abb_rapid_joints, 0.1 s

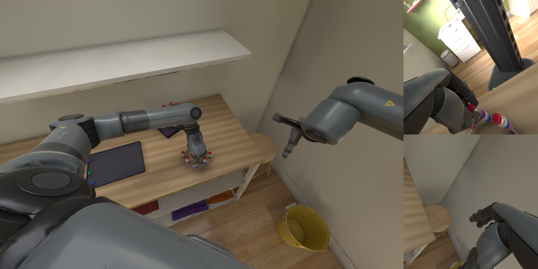R joints 69 70 -65 118 -126 81 -98, 520 -144 1073, 0 0 -100, 96 -28 0, 96, tips 17 -13 122, 29 106 123, 6 107 125, -18 107 121. L joints 38 57 -55 99 102 -80 -94, 443 185 877, 0 0 -100, 68 73 0, 6, tips 18 -34 123, 24 -58 124, 6 -55 124, -14 -42 57. Torso joints 752. Camera 121 28 1501, 58 23 -78, 36 -93 0
T_ROB_R: MoveAbsJ [69.4,70.4,-65.0,118.5,-125.5,81.3,-97.7], vmax, fine, tool0;
T_ROB_R: g_MoveTo 96.0;
T_ROB_R: Set_thumb [16.9,-12.7,121.9];
T_ROB_R: Set_index [29.1,106.0,123.5];
T_ROB_R: Set_middle [5.6,107.0,124.6];
T_ROB_R: Set_ring [-18.0,106.8,121.1];
T_ROB_L: MoveAbsJ [38.2,56.7,-54.8,99.4,101.8,-80.5,-93.7], vmax, fine, tool0;
T_ROB_L: g_MoveTo 5.9;
T_ROB_L: Set_thumb [17.5,-34.0,123.1];
T_ROB_L: Set_index [24.5,-57.7,124.4];
T_ROB_L: Set_middle [5.6,-55.1,124.0];
T_ROB_L: Set_ring [-13.5,-42.3,56.7];
Set_torso [752.1];

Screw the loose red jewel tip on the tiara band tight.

T_ROB_R: MoveAbsJ [69.5,70.3,-65.0,118.5,-125.5,81.4,-97.6], vmax, fine, tool0;
T_ROB_L: MoveAbsJ [39.9,54.8,-55.9,97.7,101.4,-84.4,-98.7], vmax, fine, tool0;
T_ROB_L: g_MoveTo 0.0;
T_ROB_L: Set_thumb [17.3,-42.6,120.1];
T_ROB_L: Set_index [24.5,-52.8,123.4];
T_ROB_L: Set_middle [5.6,-53.4,123.1];
T_ROB_L: Set_ring [-13.3,-41.6,57.5];
